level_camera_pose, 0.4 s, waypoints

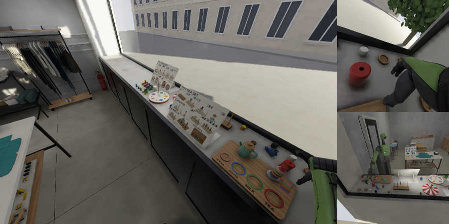R 686 618 205, 0 100 0, 100 0 0, 68, tips 15 5 125, 24 88 126, 6 88 125, -10 40 66. Base. Camera 672, 0 63 77, 100 0 0
R671654301500600500600500500068t500500500i500500500m500500500r500500500 B500500500

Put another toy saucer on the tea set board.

R671654300500600500600500500068i500501500m500499500 B522500490
